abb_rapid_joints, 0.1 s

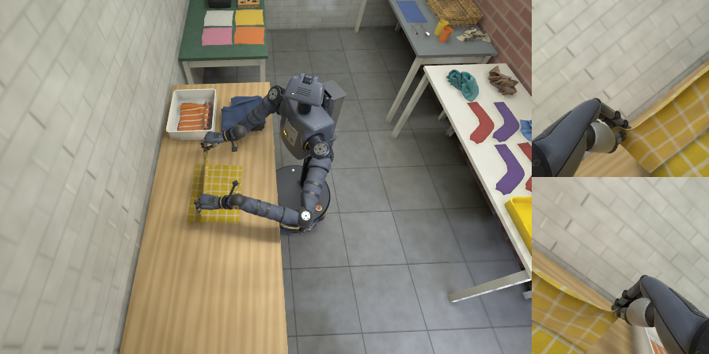R joints 44 13 -39 124 -23 -110 44, 559 -140 184, 50 -20 -84, 78 -32 54, 0, tips 12 46 124, 23 51 126, 3 54 127, -13 47 122, -28 49 109. L joints 68 45 -61 91 65 -33 10, 699 153 162, 45 -30 -84, -70 47 -55, 0, tips 14 -47 122, 28 -50 125, 4 -55 126, -13 -47 122, -28 -50 109. Torso joints 588. Base. Camera 693 861 1423, -23 -48 -85, -89 45 -1
T_ROB_R: MoveAbsJ [43.7,12.5,-39.1,123.9,-23.1,-110.2,44.0], vmax, fine, tool0;
T_ROB_R: g_MoveTo 0.0;
T_ROB_R: Set_thumb [12.1,46.4,124.3];
T_ROB_R: Set_index [22.7,50.9,125.8];
T_ROB_R: Set_middle [3.0,53.9,127.2];
T_ROB_R: Set_ring [-12.7,47.3,121.8];
T_ROB_R: Set_little [-27.6,48.7,109.2];
T_ROB_L: MoveAbsJ [68.1,45.3,-60.9,90.5,64.6,-33.4,10.2], vmax, fine, tool0;
T_ROB_L: g_MoveTo 0.0;
T_ROB_L: Set_thumb [14.1,-46.8,122.4];
T_ROB_L: Set_index [27.9,-50.0,124.8];
T_ROB_L: Set_middle [4.5,-54.9,125.5];
T_ROB_L: Set_ring [-12.8,-47.4,121.8];
T_ROB_L: Set_little [-27.7,-50.1,108.7];
Set_torso [587.7];
Set_base [0.0,0.0,0.0];

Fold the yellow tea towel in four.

T_ROB_R: MoveAbsJ [43.7,12.7,-38.7,123.8,-22.7,-110.1,43.7], vmax, fine, tool0;
T_ROB_R: Set_thumb [16.1,62.4,118.3];
T_ROB_R: Set_index [20.1,39.1,120.9];
T_ROB_R: Set_middle [4.4,44.7,122.9];
T_ROB_R: Set_ring [-12.7,48.2,121.8];
T_ROB_R: Set_little [-27.5,49.3,109.3];
T_ROB_L: MoveAbsJ [70.8,42.4,-61.2,86.9,66.2,-35.8,8.6], vmax, fine, tool0;
T_ROB_L: Set_thumb [18.0,-70.2,110.4];
T_ROB_L: Set_index [19.9,-37.0,118.8];
T_ROB_L: Set_middle [4.9,-46.8,121.5];
T_ROB_L: Set_ring [-12.8,-47.3,121.8];
T_ROB_L: Set_little [-27.7,-49.1,109.7];
Set_torso [585.8];
